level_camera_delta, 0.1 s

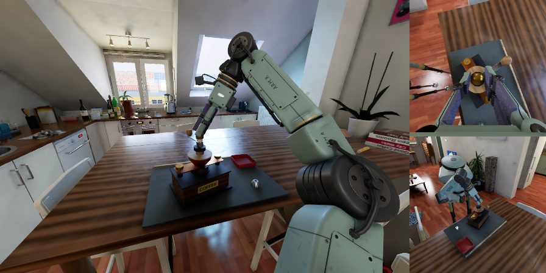R -14 120 423, -49 87 1, 3 1 100, 29. Base. Head 13 19. Camera 352, 0 33 95, 100 0 0

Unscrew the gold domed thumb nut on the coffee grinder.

R500500498500546499507 B500500500
